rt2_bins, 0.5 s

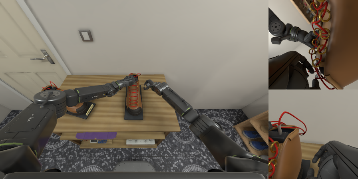R 659 -78 122, 19 59 -78, 97 -21 7, 6, tips 15 26 90, 15 53 92, 5 36 63, -9 33 56, -18 33 50. L 673 21 214, 97 -24 -7, 24 97 0, 6, tips 14 -26 91, 15 -53 92, 6 -37 62, -8 -34 55, -18 -32 50. Base. Head 0 50. Camera 132 0 718, 64 0 -77, 0 -100 0

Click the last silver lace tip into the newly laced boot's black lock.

0 128 128 128 128 128 128 235 128 128 128 128 128 128 128 128 128 128 128 128 128 128 128 127 129 134 128 128 128 235 128 128 128 128 128 128 128 128 128 128 128 128 128 128 128 128 128 128 128 128
